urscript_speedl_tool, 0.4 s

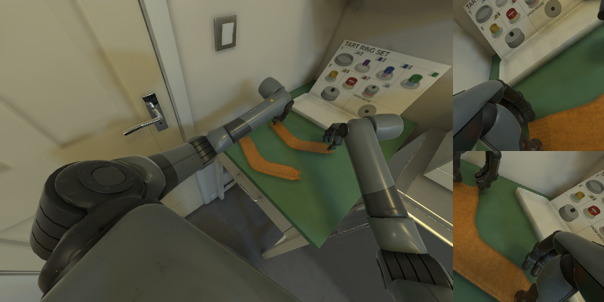R 438 482 431, 1 100 2, 18 -2 98, 31, tips 17 23 124, 26 70 125, 6 71 124, -15 71 121. L 253 484 585, 2 100 1, -73 2 -68, 31, tips 17 -23 123, 26 -71 125, 6 -71 125, -15 -71 121. Base. Camera 1338, 0 78 63, 100 0 0

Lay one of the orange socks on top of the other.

speedl(in_tool([0.001, 0.000, 0.055, 0.01, 0.00, 0.00]), a=5) # right
rq_move(172) # right
set_thumb([0.000, 0.000, 0.000]) # right
set_index([0.000, 0.000, 0.000]) # right
set_middle([0.000, 0.000, 0.000]) # right
set_ring([0.000, 0.000, 0.000]) # right
speedl(in_tool([0.001, 0.000, 0.054, -0.01, 0.01, 0.00]), a=5) # left
rq_move(173) # left
set_thumb([0.000, 0.000, 0.000]) # left
set_index([0.000, 0.000, 0.000]) # left
set_middle([0.000, 0.000, 0.000]) # left
set_ring([0.000, 0.000, 0.000]) # left
set_base([0.000, 0.000, 0.000])
